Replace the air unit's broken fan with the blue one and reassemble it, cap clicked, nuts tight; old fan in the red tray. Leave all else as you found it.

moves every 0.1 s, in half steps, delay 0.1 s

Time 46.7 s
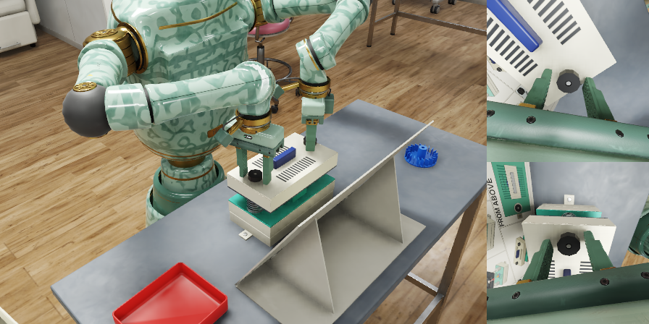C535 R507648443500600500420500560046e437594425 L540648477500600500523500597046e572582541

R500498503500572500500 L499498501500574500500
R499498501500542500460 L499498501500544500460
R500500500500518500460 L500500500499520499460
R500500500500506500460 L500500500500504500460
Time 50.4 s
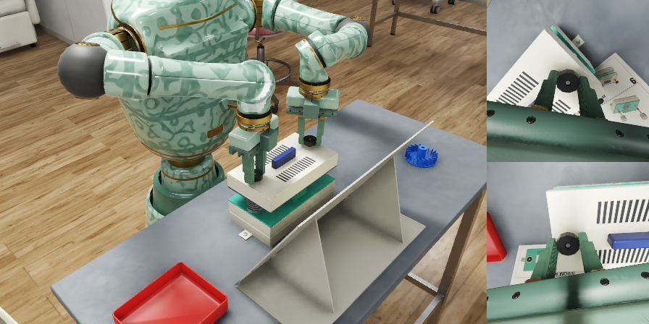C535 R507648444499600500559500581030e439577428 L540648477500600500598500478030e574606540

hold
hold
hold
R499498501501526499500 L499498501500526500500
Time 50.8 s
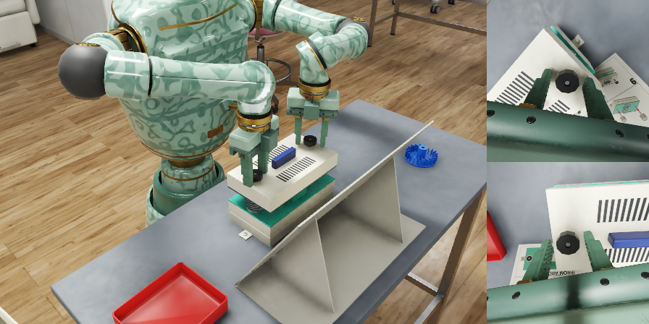C535 R507648444500600499558501581045e439577428 L540648477500600500598500478046e574607540

R499500501501570499500 L500498500500570500500
R500500500501602501500 L500498500500604500500
R499500501501614501500 L499498501500614500500
R499498501500616500500 L499500501499616499500
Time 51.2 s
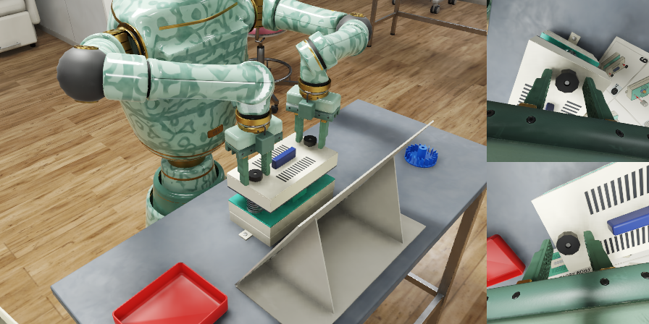C535 R507648444500600500587500550045e438578428 L540648477500600500580500439046e574603540

R499498501500616500500 L499498501499616499500
R500498500500616500500 L500498500500616500500
R500500500500616500500e499504499 L501498501500614500500
R499500501500616500500 L500498500500614500500
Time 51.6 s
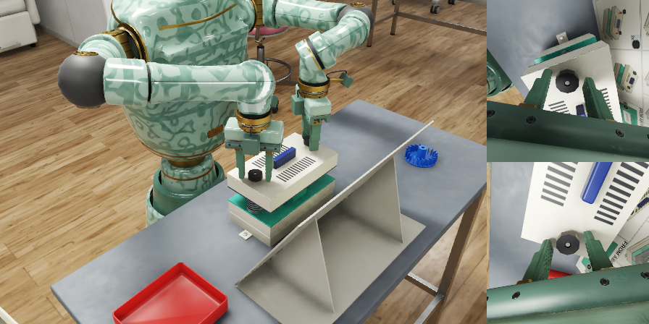C535 R507648444500600500595500469045e438581427 L540648477500600500508500400046e574597541

R499498501500614500500 L499498501499616499500e500482503
R499498501501614499500 L499500501499616499500
R500500500501616499500 L501500501500616500500
R500500500500616500500 L500498500500616500500
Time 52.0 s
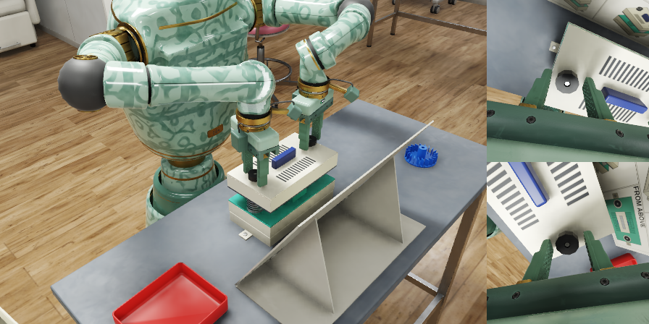C535 R507648444500600500541500409045e438582427 L540648477500600500431500427046e574593541

R500498500500616500500 L499498501499614499500
R500498503500616500500 L499498501499614499500
R499500501500616500500 L499498501500616500500
R499500501501616501500 L500498500500616500500
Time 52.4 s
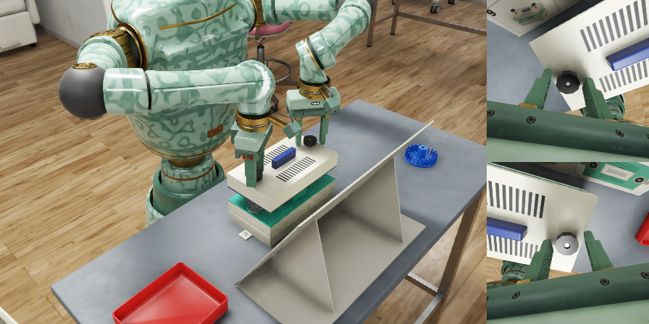C535 R507648444500600500459500409045e438586426 L540648477500600500400500502046e574588541

R500498500501614499500 L500498500499616499500
R499498501500614500500 L499498501499616499500
R499500501500616500500 L499498501501616499500e499492501
R499500501501616501500 L499500501501614499500
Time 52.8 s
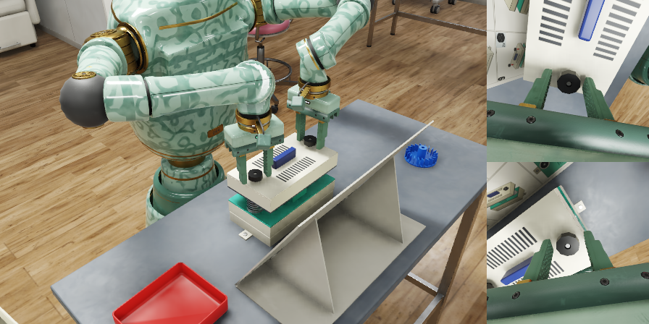C535 R507648444500600500405500469045e437589425 L540648477500600499435500576046e573584541

R500500500501616501500 L500500500500614500500
R500498500500616500500 L500498500500616500500
R500498503500616500500 L500498503499616499500
R499500501500600500500 L499500501499602499500
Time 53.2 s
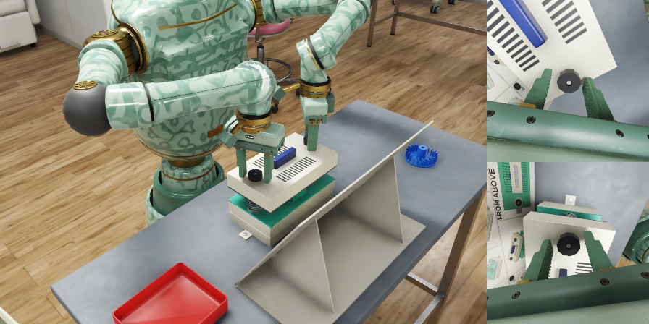C535 R507648444500600500414500551045e438593425 L541648477500600500512500599046e572582541

R500500500500572500500 L500500503501574499500
R500498500500544500460 L500498500501544499460
R499498501500520500460 L500498500500518500460
R499500501500504500460 L499498501500504500469
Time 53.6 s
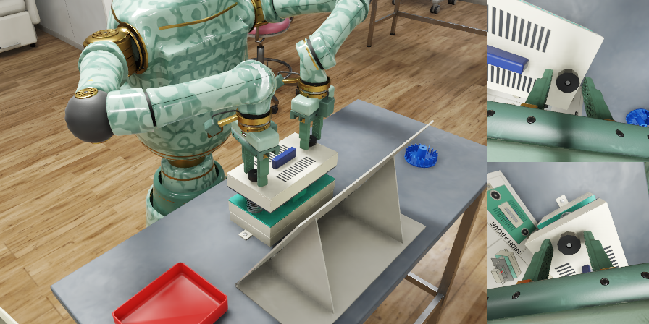C535 R507648443500600499454500589041e438596425 L540648477500600500564500577031e572580541

hold
R501500499500474500500 L499498501500474500500
R501500499499430499500 L499498501499430501500
R500500500499396499500 L499498501499398501500
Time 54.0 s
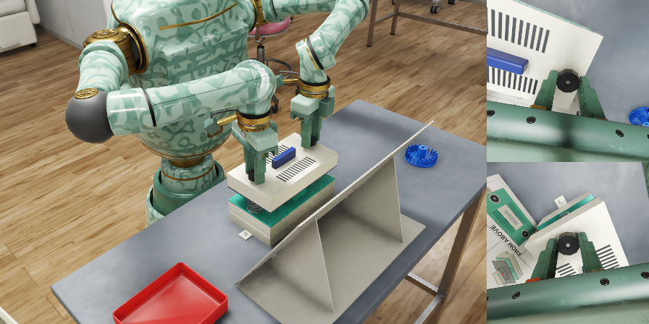C535 R507648444499600500451500587030e438596425 L540648477500600500560500580030e572581541

R500500500499384499500e500472503 L499498501500386503500
R500500500499382499500 L497498500500382503500
R500500500499384499500 L499498499499384501500
R500500500499384499500 L499498499499384501500
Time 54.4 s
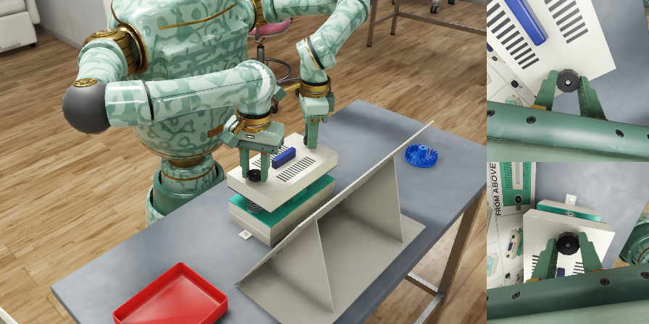C535 R507648444500600500404500526030e438591425 L541648478500600500486500599030e572583541

R500500500499384499500 L499498499499384501500
R500500500499384499500 L499498499499384501500e506522500
R500500500499384499500 L499498499499384501500
R500500500499384499500 L500498497499384501500
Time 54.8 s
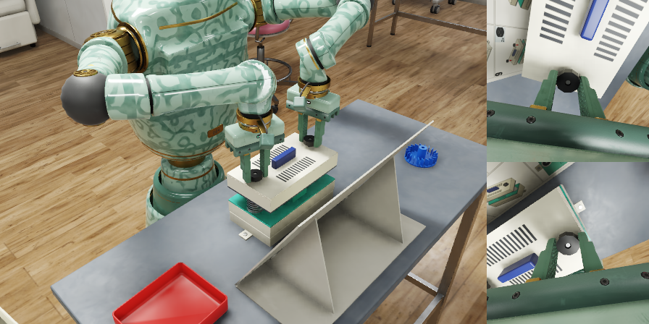C535 R507648444499600500416499446030e438588426 L540648478500600500417500556030e573586541

R500500500500384497500 L500498497499384501500
R497500500500384497500 L500500497499384501500
R497500500500384500500 L500500497499384501500
R499500499500384500500 L500500497499384501500
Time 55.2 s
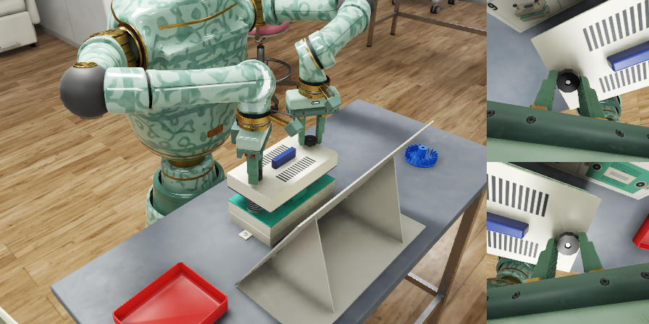C535 R507648444500600500484500401030e438585426 L540648478500600500403500476030e574589541

R499500499500386500500 L502500496499384501500
R499500499499386501500 L502500496499384501500
R499500499497384500500 L503500497499384501500e503530500
R499500499499384499500 L503500497499384501500
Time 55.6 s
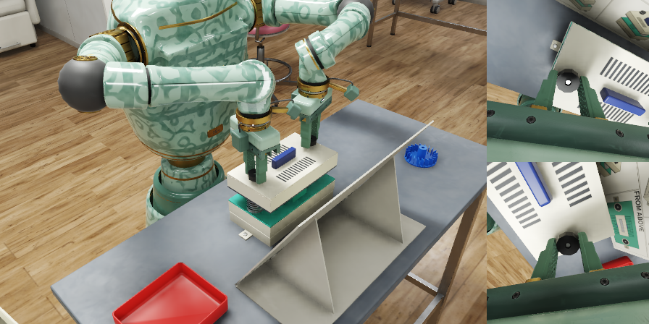C535 R507648444500600500563500422030e438582427 L540648478500600501453501412030e574593541

R499500499499384499500 L501500499499384501500
R499500499497384500500 L501500499500384500500
R499500499497384500500 L501500499500384500500
R499500499499386499500 L501500499500384500500
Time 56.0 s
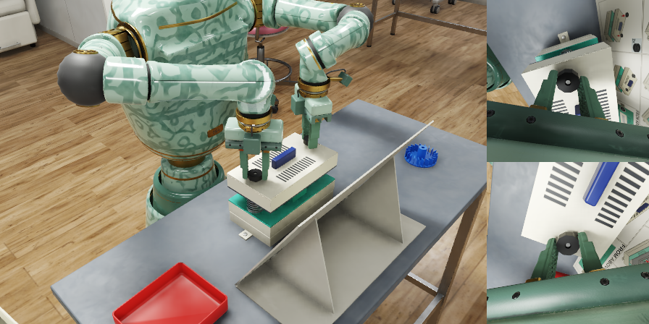C535 R507648444500600500600500495030e438580428 L540648477500600500534501406030e574599540

R500500497499386499500 L501500499500384500500
R499500499499398499500 L500500500500398500500
R499500499497426500500 L500500500500426500500
R500498500499456501500 L500498500500456500500
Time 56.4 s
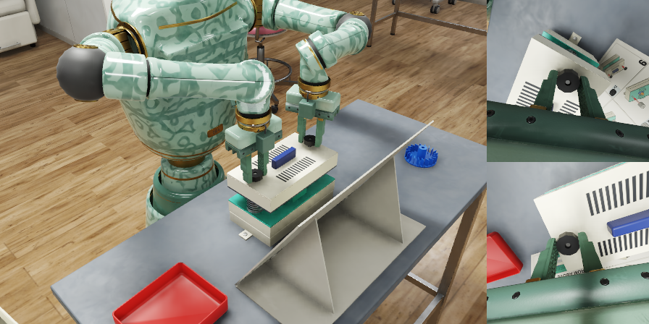C535 R507648444500600500573500568030e438578428 L540648477500600500591500459030e574604540

R500494500500482500500 L500492500
R500492500 L499492501500496500500
L499494501
R500496500
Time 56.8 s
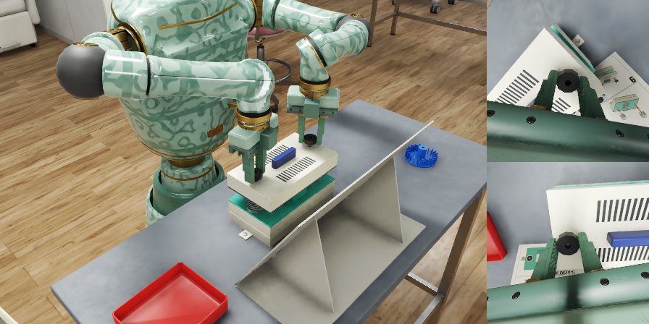C535 R507647444500600500559500581030e438577428 L540647477500600500598500478030e574605540

hold
hold
hold
R497462497500510500500 L503464503500520500500
R490432493500520500500 L510432510500542500500
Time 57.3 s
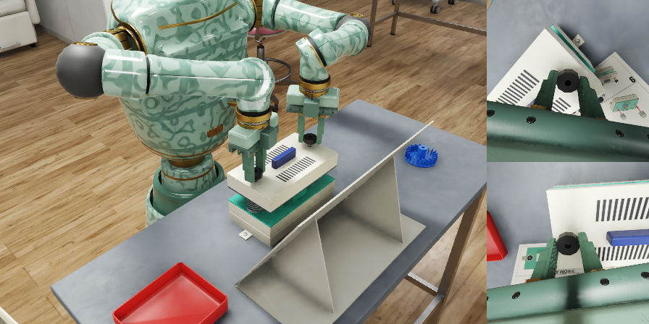C535 R507646444500600500559500580030e438577428 L540646477500600500597500476030e574604540

R472444477499528499500e464472506 L532436528499558499500
R452484463500534500500e446492498 L552468547500570500500
R442530456500538500500 L569510553500576500500
R435560460500542503500 L576540552501580499500
